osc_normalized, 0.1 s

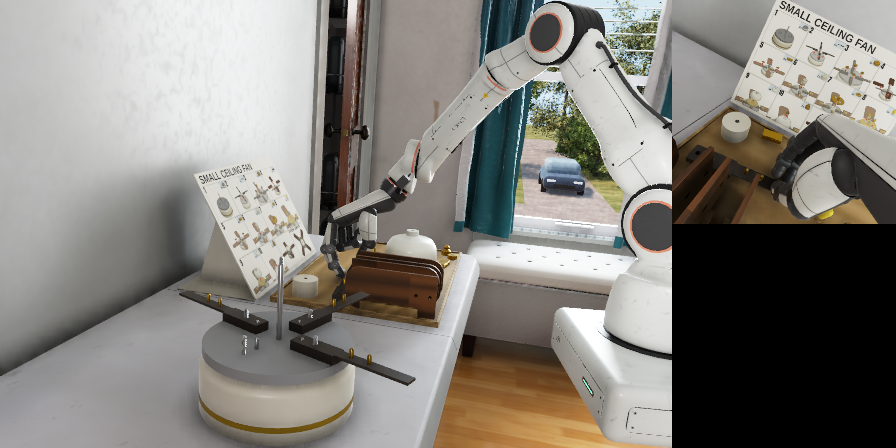R 562 -380 31, 3 20 -98, 99 -17 0, 3, tips 22 57 175, 33 79 177, 9 83 177, -14 59 85, -31 58 77. Base. Camera 472 888 432, 9 -97 -23, -99 -11 5

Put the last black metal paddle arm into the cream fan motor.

[0.050, -0.025, 0.003, 0.000, 0.006, 0.101, 0.92, -0.006, -0.056, 0.019, 0.006, 0.025, 0.013, 0.004, -0.006, 0.011, -0.006, -0.008, 0.020, -0.008, -0.007, 0.022, 0.000, 0.000, 0.000]
